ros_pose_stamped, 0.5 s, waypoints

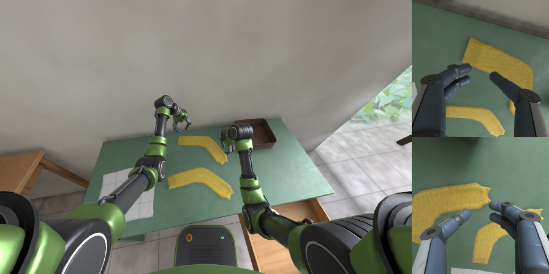R 558 -118 949, 0 0 -100, -86 -52 0, 29, tips 0 -24 145, 12 22 146, -12 22 146. L 713 154 949, 0 1 -100, 32 -95 -1, 30, tips 0 24 145, 12 -23 147, -12 -23 147. Base. Head 0 52. Camera 111 0 1636, 61 0 -79, 0 -100 0
right_pose: {position: {x: 0.5583, y: -0.1176, z: 0.9493}, orientation: {x: 0.870, y: -0.492, z: -0.001, w: 0.002}}
right_gripper: {position: 0.0293}
right_thumb: {thumb_x: 0.0000, thumb_y: -0.0240, thumb_z: 0.1455}
right_index: {index_x: 0.0115, index_y: 0.0224, index_z: 0.1461}
right_middle: {middle_x: -0.0115, middle_y: 0.0224, middle_z: 0.1461}
left_pose: {position: {x: 0.7125, y: 0.1538, z: 0.9492}, orientation: {x: -0.987, y: -0.162, z: 0.000, w: 0.003}}
left_gripper: {position: 0.0297}
left_thumb: {thumb_x: 0.0000, thumb_y: 0.0239, thumb_z: 0.1453}
left_index: {index_x: 0.0115, index_y: -0.0229, index_z: 0.1468}
left_middle: {middle_x: -0.0115, middle_y: -0.0229, middle_z: 0.1468}
base: {forward: 0.0000, left: 0.0000, turn_left: 0.000}
head: {pan: 0.001, tilt: 0.906}

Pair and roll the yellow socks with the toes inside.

right_pose: {position: {x: 0.5565, y: -0.1038, z: 0.8389}, orientation: {x: 0.879, y: -0.477, z: -0.006, w: 0.011}}
right_gripper: {position: 0.0297}
right_thumb: {thumb_x: 0.0000, thumb_y: -0.0241, thumb_z: 0.1462}
right_index: {index_x: 0.0115, index_y: 0.0228, index_z: 0.1462}
right_middle: {middle_x: -0.0115, middle_y: 0.0228, middle_z: 0.1462}
left_pose: {position: {x: 0.7091, y: 0.1706, z: 0.8375}, orientation: {x: -0.984, y: -0.176, z: 0.003, w: 0.013}}
left_gripper: {position: 0.0301}
left_thumb: {thumb_x: 0.0000, thumb_y: 0.0237, thumb_z: 0.1454}
left_index: {index_x: 0.0115, index_y: -0.0229, index_z: 0.1469}
left_middle: {middle_x: -0.0115, middle_y: -0.0229, middle_z: 0.1469}
